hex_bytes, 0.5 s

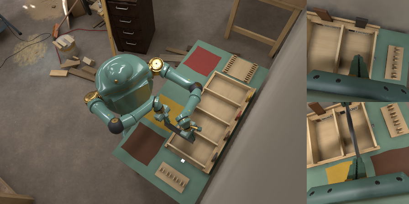R -31 1397 559, 38 88 -30, -61 0 -79, 2. L 129 1397 439, 32 91 -25, -61 0 -79, 2. Base. Camera 2396, -8 89 45, 100 9 0

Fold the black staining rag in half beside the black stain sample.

A127959169047FF7C9FFFA237478DA7408017C7FFF800800800
